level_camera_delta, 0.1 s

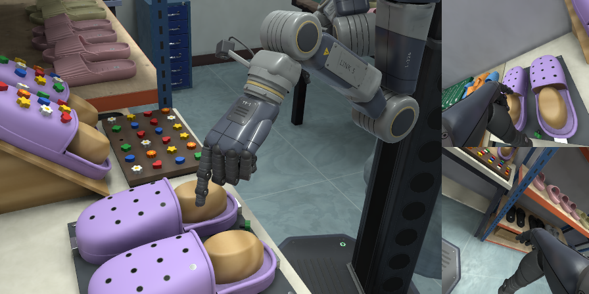R 201 511 1245, 0 100 0, -100 0 -9, 96, tips 15 -12 123, 21 106 124, 4 106 125, -13 107 122, -28 104 102. L 14 400 568, 0 100 0, 67 0 74, 72, tips 15 12 123, 15 -106 124, 6 -43 74, -10 -41 66, -21 -39 60. Base. Camera 523, 0 51 86, 100 -1 0

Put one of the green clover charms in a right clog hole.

L504501502501492507478t500483502i500517502m500500500r500500500l500500500 B500500500
